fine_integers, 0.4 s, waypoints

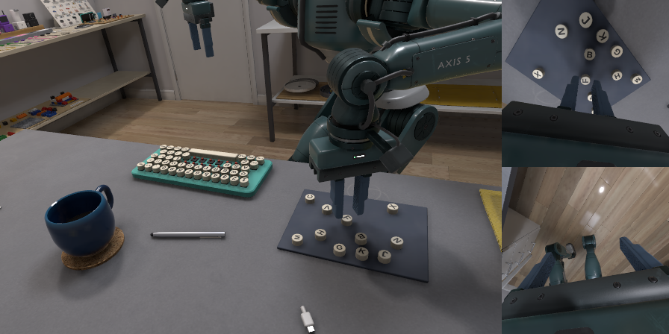R 382 -166 186, 0 0 -100, 0 -100 0, 110. L 366 460 37, 0 0 -100, 96 -27 0, 23. Base. Camera 647 794 385, -30 -80 -52, -91 41 -10
38215,-16629,18626,-31413,18,-4,11000,36607,46019,3749,25001,18985,31,2300,0,0,0

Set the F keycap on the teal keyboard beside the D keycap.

38217,-16628,18622,-31413,19,-3,11000,36633,45907,2535,25015,18976,25,2300,-11,6,4
